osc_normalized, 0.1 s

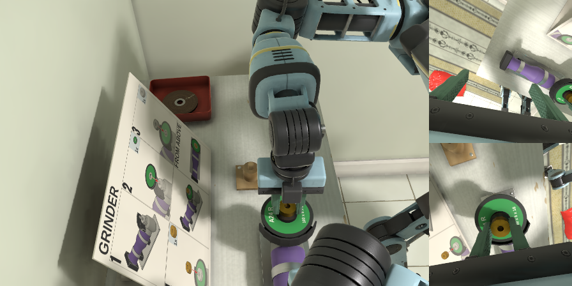R 476 -6 134, -1 0 -100, -96 27 1, 31. L 545 273 255, 0 0 -100, 0 -100 0, 110. Base. Camera 668 417 840, -10 -66 -75, -97 23 -7

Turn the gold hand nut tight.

[0.000, 0.000, 0.000, 0.001, -0.002, -0.334, 1.00, 0.000, 0.000, 0.000, 0.000, 0.000, 0.000, -1.00, 0.000, 0.000, 0.000]
